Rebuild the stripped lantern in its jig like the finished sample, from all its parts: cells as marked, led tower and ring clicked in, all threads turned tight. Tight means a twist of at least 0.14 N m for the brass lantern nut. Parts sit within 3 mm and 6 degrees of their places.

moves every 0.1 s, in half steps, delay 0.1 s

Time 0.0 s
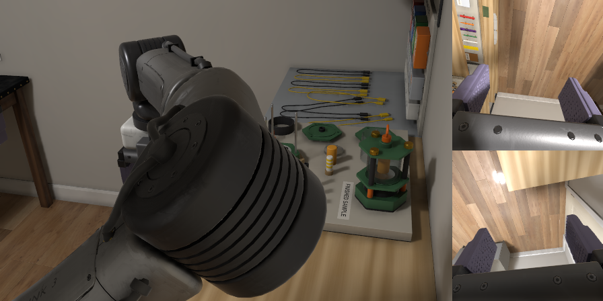C529 R477596393500600500596500472094e499544314 L390592434500600500404500528094e310560433

hold
R500496500 L500496500
R500486500e500486500 L500486500e500486500
R500474500e500472500 L500474500e500472500
R500462500e500460500 L500462500e500462500
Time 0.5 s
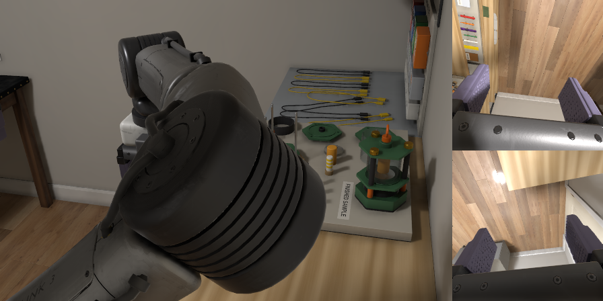C529 R477594392500600500596500472094e498543314 L390589434500600500404500528094e310559433

R500452500e500458500 L500454500e500456500
R500446500e498454500 L500446500e502452498
R500452500e498456500 L500450500e502454498
R500458500e498458500 L500456500e500458500
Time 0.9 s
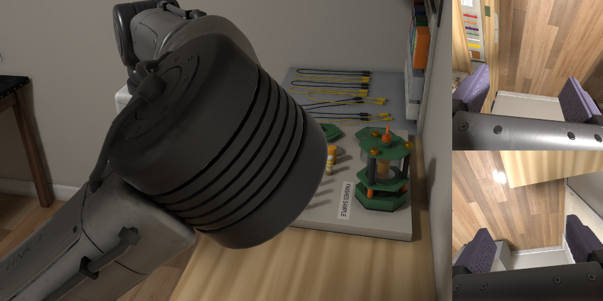C529 R477583393500600500596500472094e498534314 L390579434500600500404500528094e310550433

R500460500e500458500 L500460500e500460500
R500458500e500458500 L500458500e500458500
R500458500e500458500 L500458500e500458500
R500458500e500458500 L500458500e500458500
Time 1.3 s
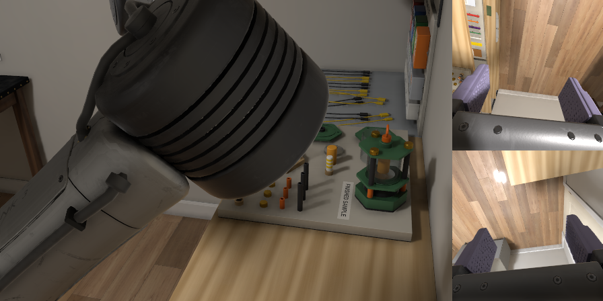C529 R477574393500600500596500472094e498525314 L390570434500600500404500528094e310541433

R500460500e500458500 L500460500e500458500
R500458500e500458500 L500460500e500458500
R500458500e500458500 L500460500e500458500
R500460500e500458500 L500458500e500458500
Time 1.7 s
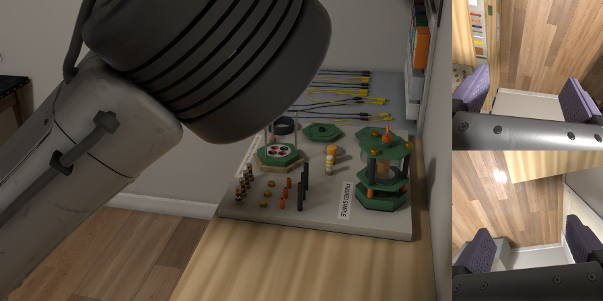C529 R477565393500600500596500472094e498516314 L390561434500600500404500528094e310532432

R500460500e502460500 L500460500e500460500
R500464500e502462500 L500464500e500462502
R500476500e504466502 L500476500e500468504
R500490500
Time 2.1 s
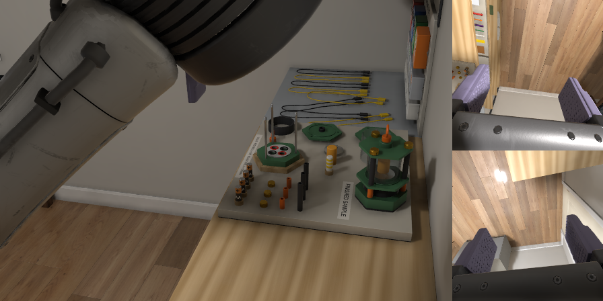C529 R477557393500600500596500472094e498508314 L390553434500600500404500528094e310523433

L500498500
hold
hold
hold
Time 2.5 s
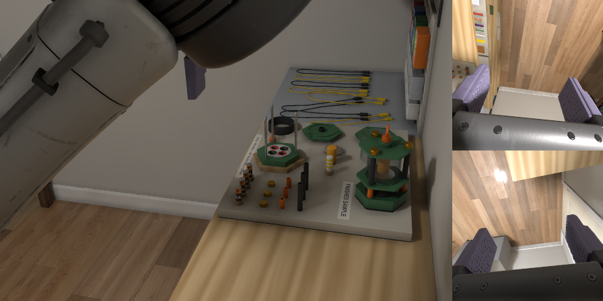C529 R477557393500600500596500472094e499505314 L390553434500600500404500528094e310521433

L500500500
L498504502500502500500
L493514505500506500500
L487528513498514500500
L478546518498522500500
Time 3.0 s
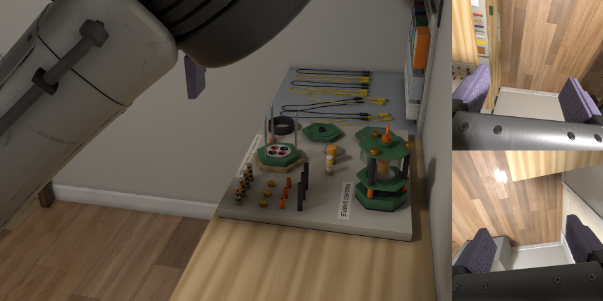C529 R477557393500600500596500472094e499505314 L389555435500600500405500531094e309522433

L468562523498530498500e466558523
L459576524498536498500e457572524
L454590524498542498500e452582521
L448602519500548498500e446590517
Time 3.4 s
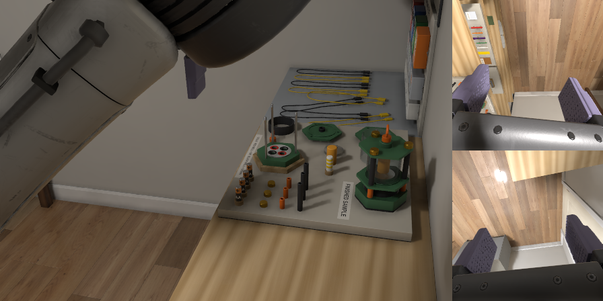C529 R477557393500600500596500472094e499505314 L382569440501600498415502553094e302533438

L440610514500552498500e439596510
L435614506500554498500e434600502
L432614497500556498500e429600491
Re500498500 L429612489500556498500e427598483
